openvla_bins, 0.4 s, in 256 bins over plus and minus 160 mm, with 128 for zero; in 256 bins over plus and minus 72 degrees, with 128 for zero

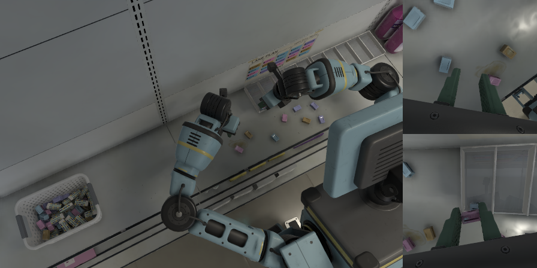R 226 -113 1184, -25 20 95, 76 -57 32, 28. L 78 -8 1143, 18 33 93, 90 31 -29, 31. Base. Camera 2136, 1 -34 -94

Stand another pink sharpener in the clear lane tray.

126 114 135 126 145 142 53 100 123 138 129 115 141 71 128 128 128
